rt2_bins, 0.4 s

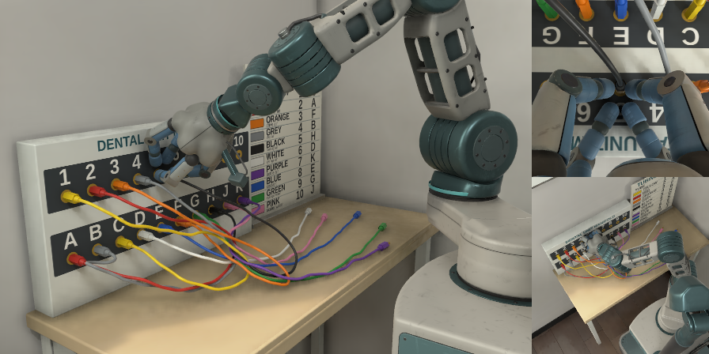R 609 115 1024, 83 0 -56, 39 71 58, 19, tips 0 -22 157, 21 0 156, 0 16 154, -16 0 154. Camera -71 745 1212, 58 -79 -23, -81 -59 -1

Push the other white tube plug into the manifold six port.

0 111 116 137 128 128 128 215 128 132 128 124 128 127 128 125 128 132 128 128
